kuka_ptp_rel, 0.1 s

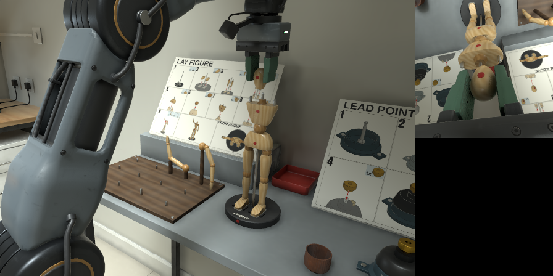R joints 0 17 62 1 97 -5, 523 -1 327, 8 1 -100, -8 100 0, 29. Torso joints 328. Base. Camera -28 -338 387, 72 63 -31, 67 -75 3

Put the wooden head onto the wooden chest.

PTP_REL {A1 0.05, A2 0.11, A3 -0.24, A4 0.00, A5 0.11, A6 -0.05}
GRIP(0.0)
